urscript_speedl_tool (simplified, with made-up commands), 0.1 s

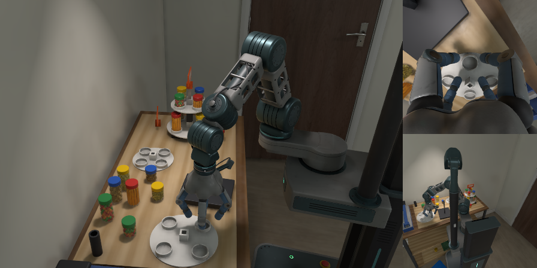R 17 736 782, 0 100 0, -8 0 -100, 65, tips 0 -42 157, 42 0 158, 0 42 158, -42 0 158. Base. Camera 806, 1 51 86, 100 -2 0

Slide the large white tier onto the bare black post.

speedl(in_tool([-0.003, -0.001, 0.027, 0.00, 0.00, 0.00]), a=5)
rq_move(151)
set_thumb([0.000, 0.000, 0.000])
set_index([0.000, 0.000, 0.000])
set_middle([0.000, 0.000, 0.000])
set_ring([0.000, 0.000, 0.000])
set_base([0.000, 0.000, 0.00])
